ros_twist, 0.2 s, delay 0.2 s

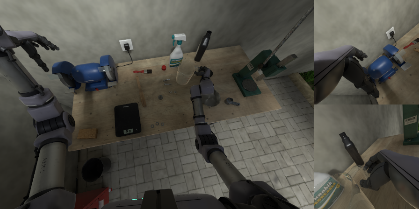R 713 -336 988, 76 38 -52, 45 -89 0, 30, tips 15 24 124, 22 69 125, 5 69 125, -13 70 122, -33 71 110. L 593 425 1278, 0 0 -100, -100 0 0, 96, tips 15 12 123, 26 -105 124, 5 -106 125, -16 -106 122, -40 -102 103. Base. Camera 216 -4 1620, 36 -3 -93, -7 -100 0

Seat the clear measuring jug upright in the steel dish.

right_twist: {linear: {x: 0.000, y: 0.000, z: 0.000}, angular: {x: 0.00, y: 0.00, z: 0.00}}
right_gripper: {position: 0.019}
right_thumb: {thumb_x: 0.000, thumb_y: 0.009, thumb_z: 0.000}
right_index: {index_x: 0.000, index_y: 0.000, index_z: 0.000}
right_middle: {middle_x: 0.000, middle_y: -0.009, middle_z: 0.000}
right_ring: {ring_x: 0.001, ring_y: -0.009, ring_z: 0.000}
right_little: {little_x: 0.001, little_y: -0.006, little_z: 0.000}
left_twist: {linear: {x: 0.000, y: 0.000, z: 0.000}, angular: {x: 0.00, y: 0.00, z: 0.00}}
left_gripper: {position: 0.096}
left_thumb: {thumb_x: 0.000, thumb_y: 0.000, thumb_z: 0.000}
left_index: {index_x: 0.000, index_y: 0.000, index_z: 0.000}
left_middle: {middle_x: 0.000, middle_y: 0.000, middle_z: 0.000}
left_ring: {ring_x: 0.000, ring_y: 0.000, ring_z: 0.000}
left_little: {little_x: 0.000, little_y: 0.000, little_z: 0.000}
cmd_vel: {linear: {x: 0.000, y: 0.000}, angular: {z: 0.00}}
